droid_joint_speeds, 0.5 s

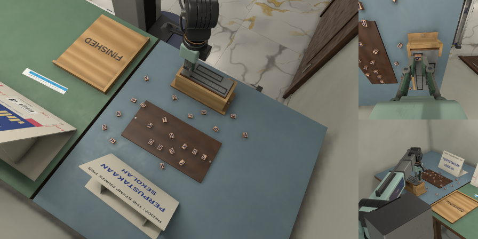R joints 54 89 148 86 0 -89 -54, 453 -564 109, -1 0 -100, 1 100 0, 15. Torso joints 644. Camera 603 -978 743, -13 36 -92, 86 50 7

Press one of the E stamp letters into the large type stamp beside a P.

[0.00, -0.01, -0.001, 0.000, 0.00, 0.01, 0.00, 0.69, 0.001]
